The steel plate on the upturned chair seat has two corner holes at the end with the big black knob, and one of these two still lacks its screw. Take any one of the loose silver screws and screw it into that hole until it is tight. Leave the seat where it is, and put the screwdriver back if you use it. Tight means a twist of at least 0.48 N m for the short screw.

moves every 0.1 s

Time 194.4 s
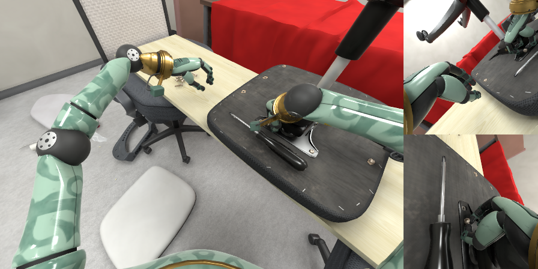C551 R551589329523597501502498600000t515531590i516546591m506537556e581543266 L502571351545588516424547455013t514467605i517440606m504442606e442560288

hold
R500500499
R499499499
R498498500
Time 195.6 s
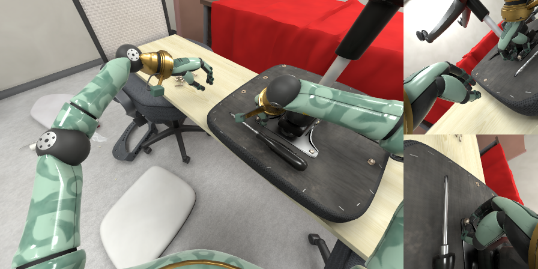C551 R544589334523597501502498600000t515531590i516546592m506537557e574542270 L502571351545588516424547455013t514467605i517440606m504442606e442560288

R489500509
R490500509
R491500508
R491500507
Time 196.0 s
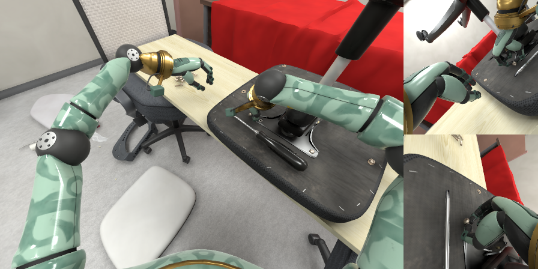C551 R539589338523597501502498600000t515531590i516546592m506537557e569542274 L502571350545588516424547455013t514467605i517440606m504442606e442560288

R492500506
R494502504
R495502503
R497502502
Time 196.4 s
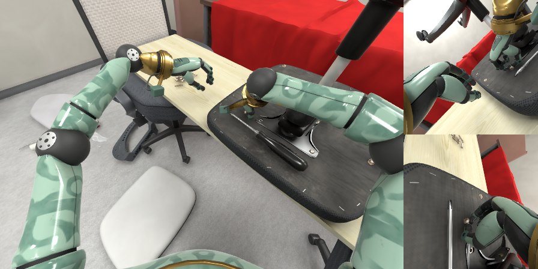C551 R537589341523597501502498600000t515531590i516546592m506537557e565543276 L502571350545588516424547455013t514467605i517440606m504442606e442560288

R499502500
hold
R500501499
hold
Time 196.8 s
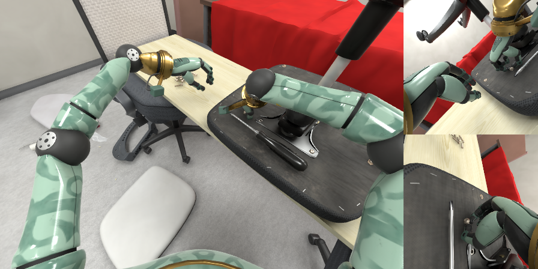C551 R536590341523597501502498600000t515531590i516546591m506537557e565543276 L502571350545588516424547455013t514467605i517440606m504442606e442560288

hold
Rt500501500i500499500
Rt500501500i500500501
R500500499t500498500i500502500
Rt500497500i500503500
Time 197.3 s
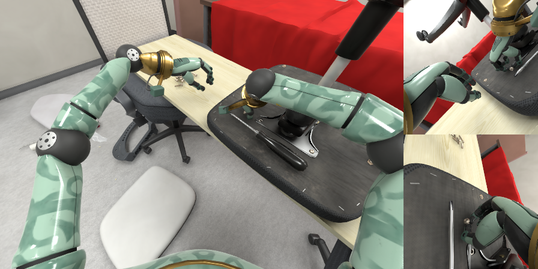C551 R536590341523597501502498600000t515531590i516546592m506537557e565543276 L502571351545588516424547455013t514467605i517440606m504442606e442560288

Rt500495500i499505500
hold
Rt500498500i499504500
hold
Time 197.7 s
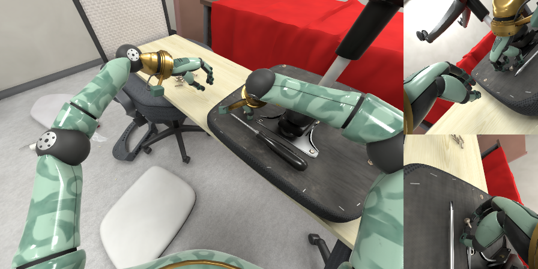C551 R536590341523597501502498600005t515527590i515551591m506537557e565543276 L502571350545588516424547455013t514467605i517440606m504442606e442560288

hold
R500499499
R500499499500500501500
R501499498500500504500m500500502
R502500498500499507500m500500504
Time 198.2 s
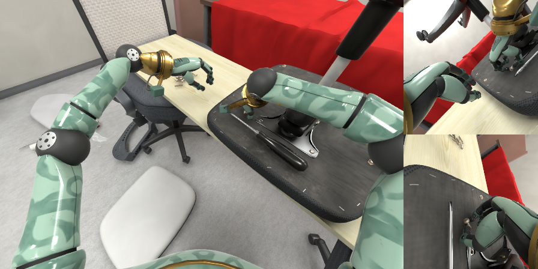C551 R536590341521598501502498600005t515527590i515552591m506537557e566544276 L502571350545588516424547455013t514467605i517440606m504442606e442560288

R502500499499498509500m500500504
R502500499499498510500m500500503
R502500498500498510500
R502500498500499508500m499500502
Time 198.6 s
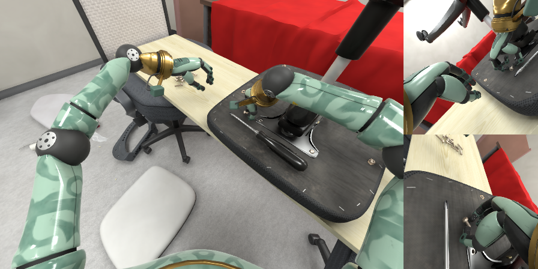C551 R537590341506600501500500600005t515527590i515552591m506537561e572546274 L502571350545588516424547455013t514467605i517440606m504442606e442560288

R501500498499499506500
R500500499500499504500
hold
hold
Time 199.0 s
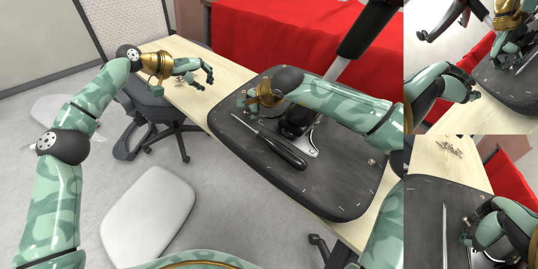C551 R537590341500600500499500600005t515527590i515552591m505536562e574547274 L502571350545588516424547455013t514467605i517440606m504442606e442560288

hold
R500501499t500505500i501495500
R500502499
R500502499
Rt500503500i500495500
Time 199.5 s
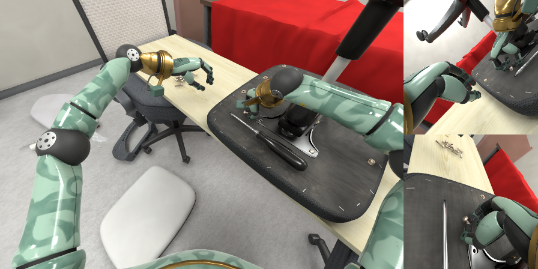C551 R537590341500600500499500600000t515531590i516548591m505537562e574547274 L502571350545588516424547455013t514467605i517440606m504442606e442560288

R499501499t500502500
Rt500498500i499500500
R500502499t500500499i500499499m500500499
Rt501502498m500500497
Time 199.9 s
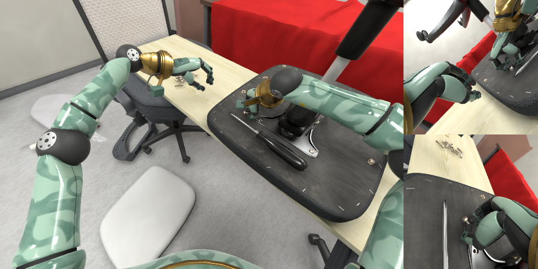C551 R537591341500600500499500600000t515531590i516546591m505536562e574547274 L502571351545588516424547455013t514467605i517440606m504442606e442560288

R500501499i500497499
Rm500500497
Rm500500497
hold
Rt500503499m500500497
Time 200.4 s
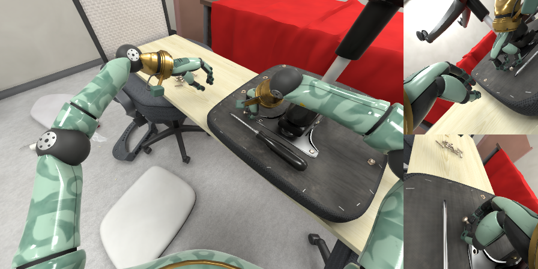C551 R537591341500600500499500600000t515531590i516545591m505537558e574547274 L502571351545588516424547455013t514467605i517440606m504442606e442560288

hold
hold
hold
L501500497498497499500t500501500
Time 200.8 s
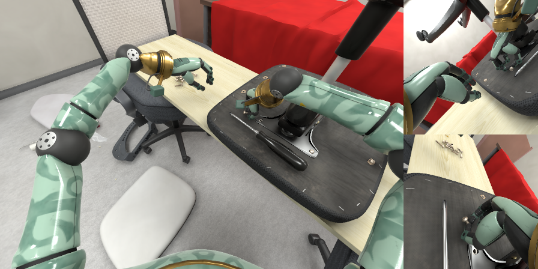C551 R537590341500600500499500600000t515532590i516546591m505537556e574547274 L502571351545588516424547455013t514467605i517440606m504442606e442560288

L503500496495493498500
L504499495492490497500
L504499494490487496500
L505499494490486495500t500499500
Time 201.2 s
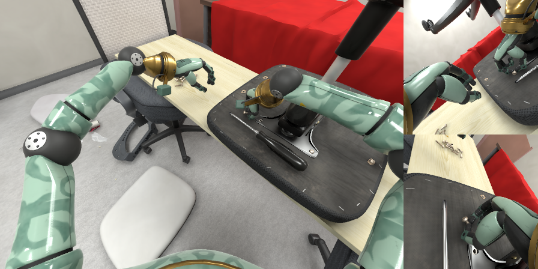C551 R537590341500600500499500600000t515532590i516546591m505537556e574547274 L504571349546588513434544439014t514468605i517440606m504442606e439558286

L505499494490486495500
R500500499 L505499494489486496500
R500499499 L505499494489487496500t500501500
R500497499t500502499m500501499 L506499494490487496500t500501500
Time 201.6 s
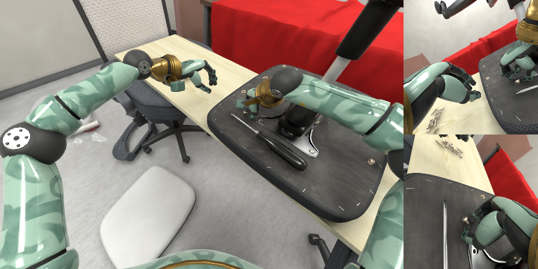C551 R537590341500600500499500600000t515532590i516546591m505537556e574547274 L506571347550586509451537421013t514467605i517440606m504442606e438552283

R500494498t500501500i500499500m500501500 L505499494490486496500
R500493497502501503500m500500501 L505499494489486495500t500499500
R500494497505502505500 L505499493489486495500
R501494497507503507500i500498499 L505499494490486496500e509489496
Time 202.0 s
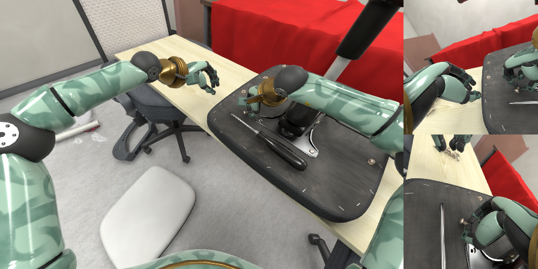C551 R537588341496600504500496600000t515532590i516546592m505537556e575546273 L509570345554584506472525407014t514467605i517440606m504442606e440544280

R501494496508504508500t500502499 L505499494490486496500t500501500
R501496496508504508500 L506500494489486496500
R501497496508503508500m500500501 L506500494489486496500
R501498496508503508500 L505500494490486495500t500500499
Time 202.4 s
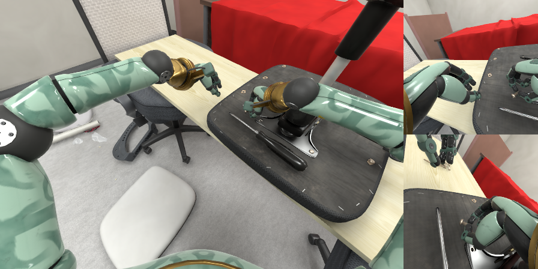C551 R537586340484597516507485599000t515532590i516546591m505537556e581547269 L512570343558581505494511401014t514468605i517440606m504442606e445539277

R501498496508504508500 L506500494490487495500t500499500
R500499496508504507500 L506499494490487496500t500499500
R500499496507503507500 L506500493489486496500t500499500
R500499495507503508500 L507501493489486496500
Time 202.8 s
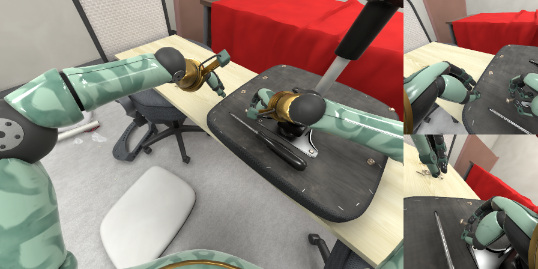C551 R537585339475592529514474596000t515532590i516546591m505537557e586549266 L515570341562578505515494401013t514467605i517440606m504442606e451535275

R501499495508503508500 L508500494490486496500
R501500496508503508500 L508501494490486495500
R500500496508503507500 L508501493490487495500
R499499496507503506500 L508501493489487496500
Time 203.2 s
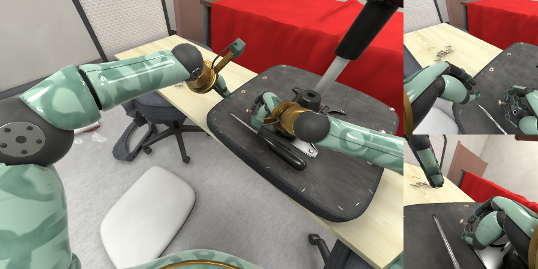C551 R537585338465584541523465591000t515532590i516546591m505537557e590553263 L519570338566575507534477409013t514466604i517440606m504442606e458533273

R499499497505502505500 L509501493489486496500
R500500498503502504500 L509502493490486496500
R500500498502501502500 L509501493490487495500
R499499498501500501500 L510502493490487495500
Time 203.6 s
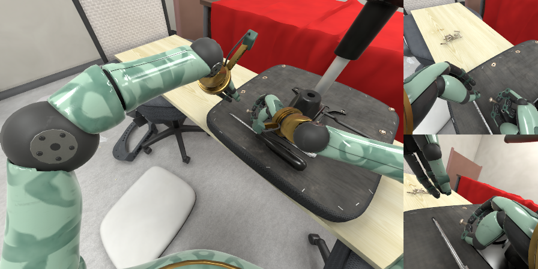C551 R537584337462580546527462588000t515532590i516546591m505537557e592555262 L523571336570571509550461423013t514466604i517440606m504442606e465534273

L510503494490487496500
L511504495491488497500
L511506496493491497500
L509507498496495498500
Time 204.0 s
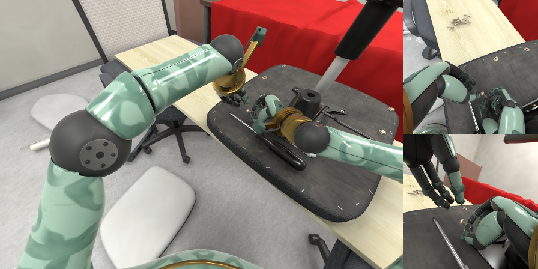C551 R537584337461579546527462588000t515532590i516546591m505537557e592555262 L528573334571569512560448439013t514466604i517440606m504442606e473537273

L506506499498497499500
L504504499499498499500
L502502498499499499500
hold
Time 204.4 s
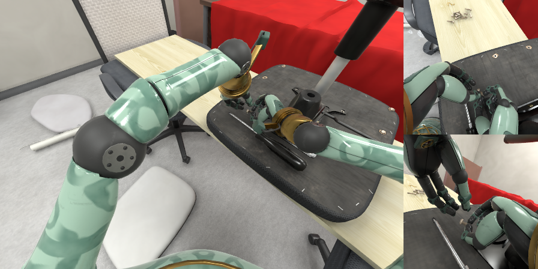C551 R537584337461580546527462588000t515532590i516546591m505537557e592555262 L531575334572568513562446443013t514466604i517440606m504442606e476540274

L499501499
hold
hold
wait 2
L498500498
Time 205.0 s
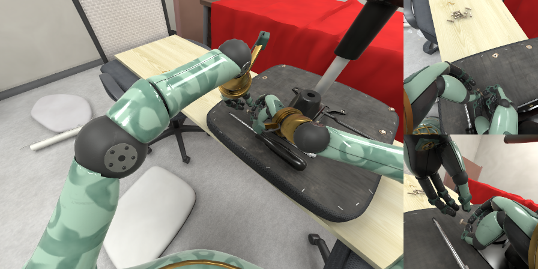C551 R537584337461580546527462588000t515532590i516546591m505537557e592555262 L531575335572568512562446443013t514466604i517440606m504442606e476540274

hold
L498500499
L498500499
hold
hold
Lt500498500i500499500m500498500
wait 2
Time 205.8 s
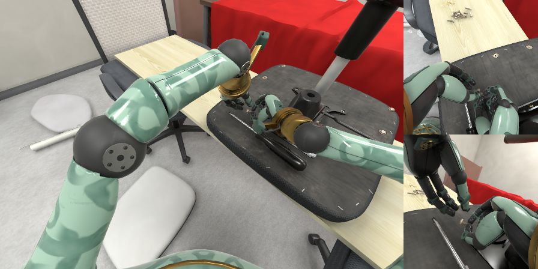C551 R537584337461580546527462588000t515532590i516546591m505537557e592555262 L531575335572568512562446443013t514465604i517439606m504441606e475540274

Lt500500499
Lt500501500
Lt500501500
Lt500499500
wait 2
R499501500 L495499498
R499502501499499499500 L492497499
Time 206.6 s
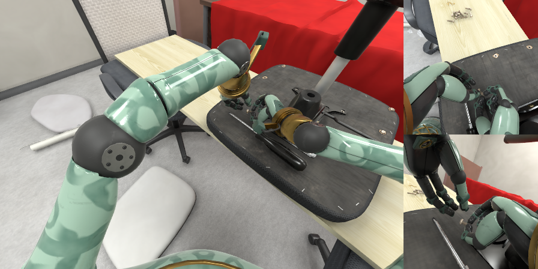C551 R537584337461579546527462588000t515532590i516546591m505537557e592555262 L531575335572568512562446443012t514464604i517439606m504440606e475539274

R498503501496498498500 L488496499
R498504502494498499500 L485495499e488498503
R497504503493497499500 L483494500
R497504504491496498500 L484494500
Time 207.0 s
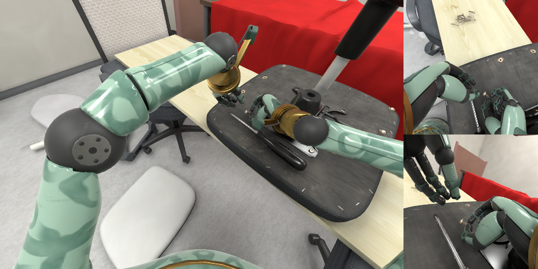C551 R536586338461584538523469592000t515532590i516546591m505537557e590554264 L525572335572568513561446443012t514464604i517439606m504440606e469537274

R497504504491496497500 L485494499
R497504504491496497500 L486495499
R497503504491496497500 L488496499
R497502504491496498500 L490497500
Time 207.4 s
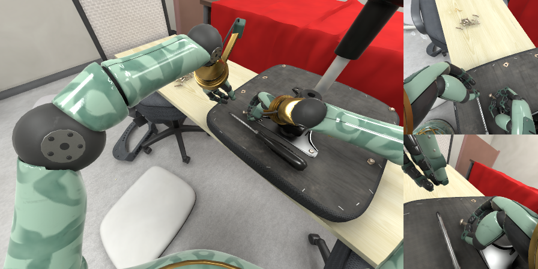C551 R535588340463590523516482597000t515532590i516546591m505537557e586550266 L519570335572568513561446443012t514464604i517439606m504440606e465534273

R497502503493497498500 L492497499
R497502502495498499500 L495498499
R498502500497499499500 L497499499
hold
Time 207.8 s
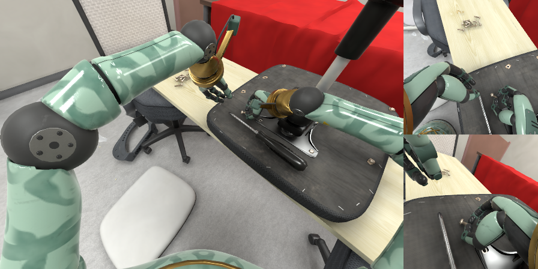C551 R535589341464592514512490599000t515532590i516546591m505537557e584550269 L517569335572568512561446443012t514464604i517439606m504440606e464534273

R500501499
R499501499
hold
hold
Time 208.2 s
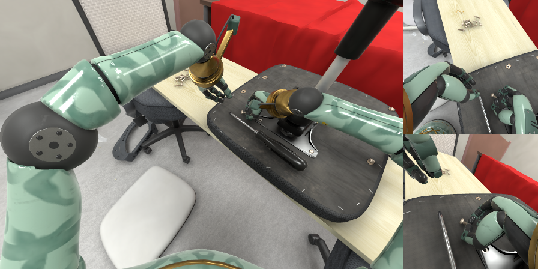C551 R535590341464592514513490599000t515532590i516546591m505537557e583550269 L517569335572568513562446443012t514464604i517439606m504440606e464534273

Rt500501500
Ri500499500
Rt500499500i500501500
Rt500498500i500502500
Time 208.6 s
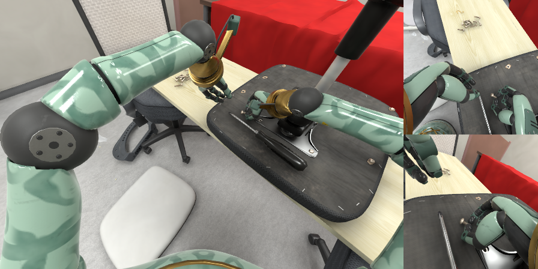C551 R535590341464592514513490599000t515532590i516546592m505537557e583550269 L517569335572568512562446443012t514464604i517439606m504440606e464534273

Rt500496500i500504500
Rt500496500i499506500m500500502
Rm500499503
Rt500498500
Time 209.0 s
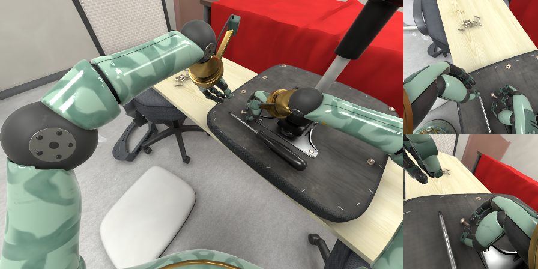C551 R535590341464592514513490599004t514528590i515551592m505536559e583550269 L517569335572568512562446443012t514464604i517439606m504440606e464534273

Rm500500502
Rm500500502
hold
R500499499
Rm500501501
R499499499499499497500
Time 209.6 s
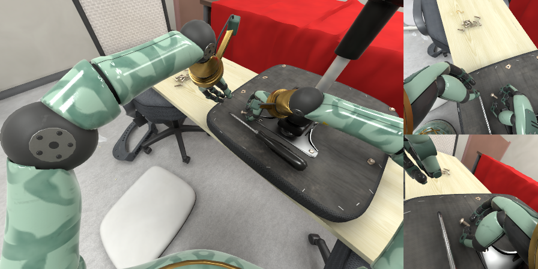C551 R535590341464592514513490599005t514526590i515553592m505536562e584550269 L517569335572568512562446443012t514464604i517439606m504440606e464534273

R498499499498499494500
R498499499496499490500
R498500499495499486500
R498501499495498485500
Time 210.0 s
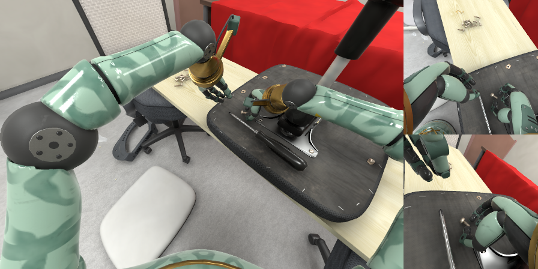C551 R535589341475596509510493599006t514526590i515553592m505537562e578547271 L517569335572568513562446443012t514464604i517439606m504440606e464534273

R498501499495498486500
R498500499496499488500
R498500500497499490500
R499500499498499493500
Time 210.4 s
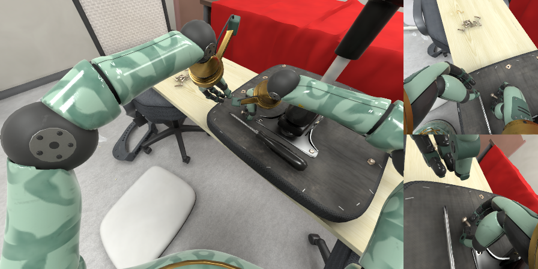C551 R535590341495600502507498600006t514526590i515553592m505537562e572545274 L517569335572568513562446443012t514464604i517439606m504440606e464534273

R499500499499499496500
hold
hold
Rt500504500i500496500
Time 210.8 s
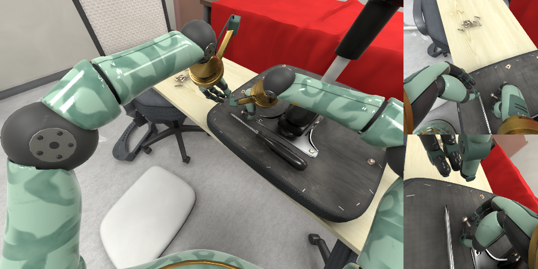C551 R535590341500600501506499600005t514527590i515553592m505537562e570544274 L517569335572568513562446443012t514464604i517439606m504440606e464534273

R499500499502500500500i500495500
R499501498504500499500t500504500i501495500
R499501498504500499500t500503500i501495500
R499501499i501495500
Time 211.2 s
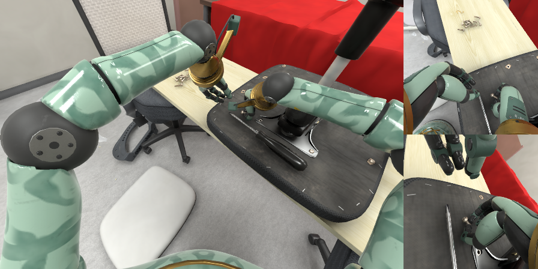C551 R535590341501600505506495600000t515531590i516547592m505537562e571544274 L517569335572568513561446443012t514464604i517439606m504440606e464534273

R500501499501500500500t500502500i500495500
Rt500499499i500499499
Rt500502498i500498498m500500499
Rt501503498i501497498m500500497
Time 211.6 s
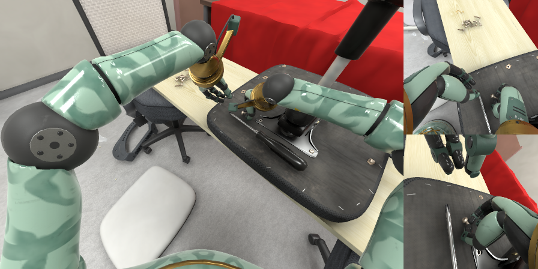C551 R535590341501600506506494600000t514531590i516545591m505537562e571544273 L517569335572568512561446443012t514464604i517439606m504440606e464534273

R499501499t501504498
Rm500500497
Rm500500497
Rt500503499i500497499
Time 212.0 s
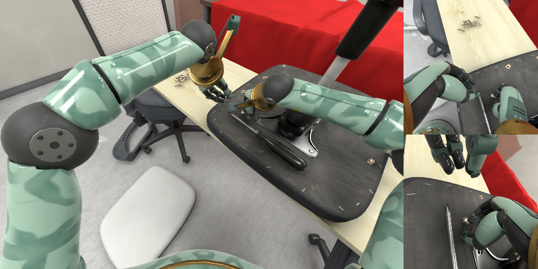C551 R535590341501600506506494600000t515531589i516545591m505537558e571544274 L517569335572568512562446443012t514464604i517439606m504440606e464534273

Rm500500497
hold
hold
Rm500500498
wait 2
R499500499
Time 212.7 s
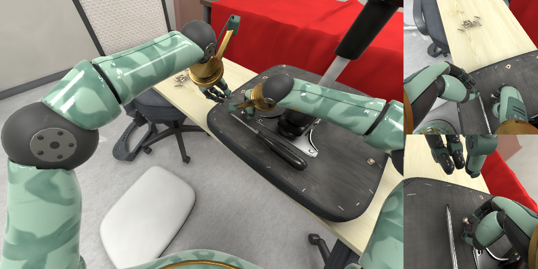C551 R535590341501600506506494600000t515531590i516545591m505537554e571544274 L517569335572568512562446443012t514464604i517439606m504440606e464534273

R499499499
R500498499
R500497499
R499496499
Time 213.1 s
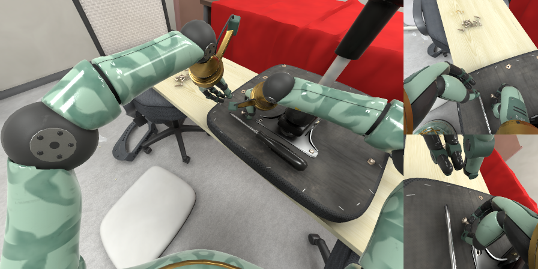C551 R535590341501600506506494600000t514531590i516545591m505537554e571544273 L517569335572568512562446443012t514464604i517439606m504440606e464534273

R499496499
R499496499
R499496499
R499497499
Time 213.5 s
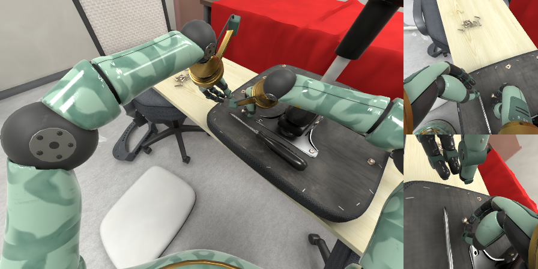C551 R535588341501600506506494600000t514531590i516545591m505537554e571543273 L517569335572568513561446443012t514464604i517439606m504440606e464534273

hold
hold
hold
R500498498502501502500 L501501498
R500497497504501504500 L504502498
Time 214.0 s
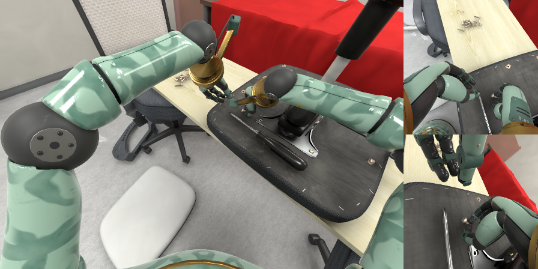C551 R535588341499600507506493600000t514531590i516545592m505537554e572543273 L518569335572568512561446443012t514464604i517439606m504440606e464534273

R501496497506502506500 L507503498
R501496497508502508500 L509503498
R502496496509502509500 L510503498
R502496495509503510500 L510503497
